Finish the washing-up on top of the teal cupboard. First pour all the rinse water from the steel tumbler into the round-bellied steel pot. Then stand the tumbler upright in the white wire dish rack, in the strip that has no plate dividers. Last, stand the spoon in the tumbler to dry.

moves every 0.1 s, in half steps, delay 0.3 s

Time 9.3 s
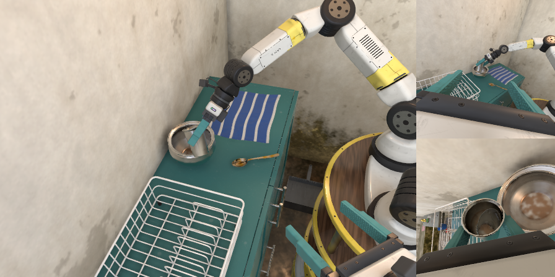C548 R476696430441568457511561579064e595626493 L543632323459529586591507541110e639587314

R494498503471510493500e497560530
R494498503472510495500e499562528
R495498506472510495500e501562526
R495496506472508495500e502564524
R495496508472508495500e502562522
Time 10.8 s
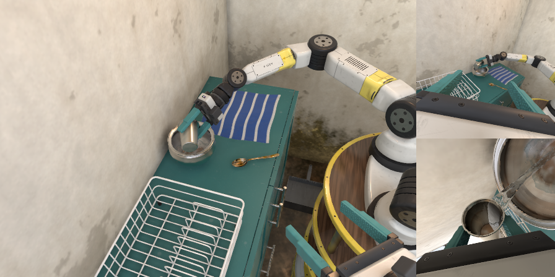C548 R470695435434530431538592504064e598672511 L543632323459529586591507541110e639587314

R501494512480506502500e508552499
R501496508488504501500e504534498
hold
hold
hold
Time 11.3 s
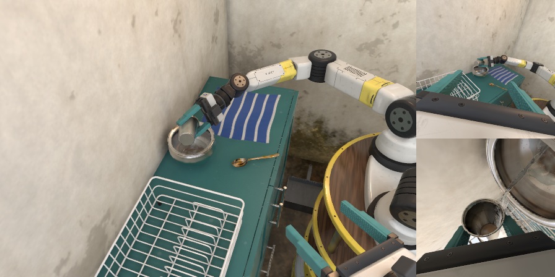C548 R469693439428514432537590479064e602688512 L543632323459529586591507541110e639587314

hold
hold
R496480476514496503500
R489462449529494507500
R483460430545492509500
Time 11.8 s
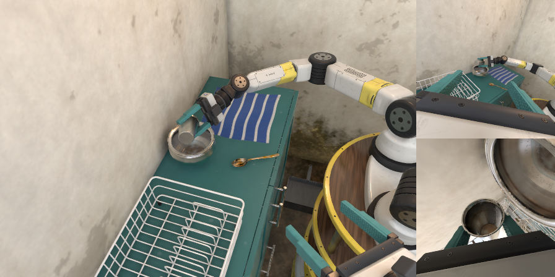C548 R469693440428512432537590477064e602690512 L543632323459529586591508541110e639587314

R480468422557490512500
R478482419563488514500
R477494423563488514500
R479502428563490514500
R481504432565490514500
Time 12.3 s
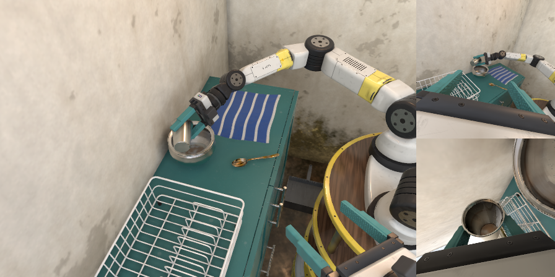C548 R465686426431529434531595509064e592665507 L543632323459529586591508541110e640587314

R482502436565490514500
R482502436565490514500
R480500436565490514500
R478500434565490514500
R477504427563490514500
